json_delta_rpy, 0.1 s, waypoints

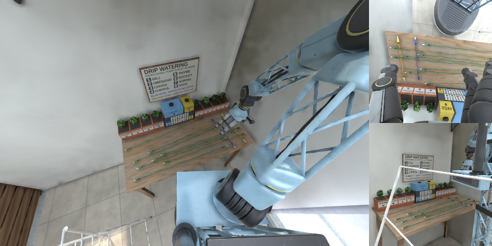R 500 -154 1168, 1 0 -100, -39 92 0, 152, tips 0 -92 176, 30 124 157, 0 90 178, -30 124 157. Base. Head -2 54. Camera 11 202 1863, 59 -2 -81, -3 -100 0

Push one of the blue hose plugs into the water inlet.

{"arm": {"position": {"x": 63.5, "y": 5.5, "z": 2.9}, "rotation": {"roll": -0.2, "pitch": 0.3, "yaw": 0.9}, "grip": 0.96, "thumb": {"thumb_x": 0.0, "thumb_y": 8.0, "thumb_z": 0.0}, "index": {"index_x": 0.0, "index_y": 0.4, "index_z": -0.3}, "middle": {"middle_x": 0.0, "middle_y": -8.0, "middle_z": 0.0}, "ring": {"ring_x": 0.0, "ring_y": 0.4, "ring_z": -0.3}}}
